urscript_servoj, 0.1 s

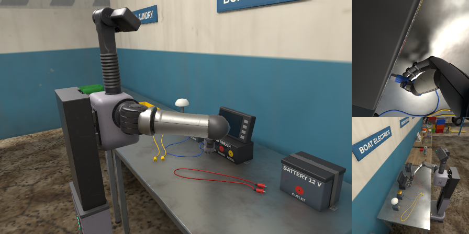R joints 84 42 73 98 93 39 -11, 519 6 866, 39 85 -35, -23 -28 -93, 9, tips 12 28 104, 20 48 105, 5 50 105, -8 37 47. Torso joints 783. Base. Camera -225 -964 1433, 47 82 -31, 86 -51 -5
servoj([1.4649, 0.7374, 1.2765, 1.7170, 1.6288, 0.6775, -0.1836])
rq_move(228)
set_thumb([0.012, 0.028, 0.104])
set_index([0.020, 0.048, 0.105])
set_middle([0.005, 0.050, 0.105])
set_ring([-0.008, 0.037, 0.047])
set_torso([0.783])
set_base([0.000, 0.000, 0.0000])

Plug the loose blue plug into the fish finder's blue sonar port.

servoj([1.4589, 0.7183, 1.2863, 1.6746, 1.6511, 0.6805, -0.2116])
rq_move(255)
set_thumb([0.015, 0.045, 0.098])
set_index([0.018, 0.040, 0.102])
set_middle([0.004, 0.040, 0.101])
